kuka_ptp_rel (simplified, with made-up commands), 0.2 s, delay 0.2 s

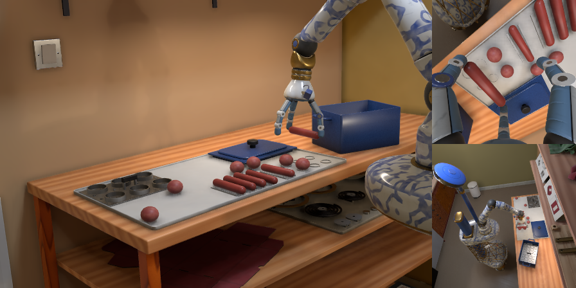R joints 1 27 -3 104 12 49 -36, 520 10 123, 3 14 -99, 91 41 8, 134, tips 0 -77 147, 61 35 148, -68 39 147. Torso joints 580. Base. Camera -552 1283 505, 72 -64 -25, -67 -74 -4

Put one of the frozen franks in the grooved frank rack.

PTP_REL {A1 4.43, A2 0.56, A3 -1.28, A4 -3.72, A5 0.21, A6 3.74, A7 -3.25}
GRIP(122.2)
SET_thumb({thumb_x 0.0, thumb_y 6.0, thumb_z 1.1})
SET_index({index_x -6.6, index_y -4.3, index_z 1.1})
SET_middle({middle_x 7.9, middle_y -4.6, middle_z 2.0})
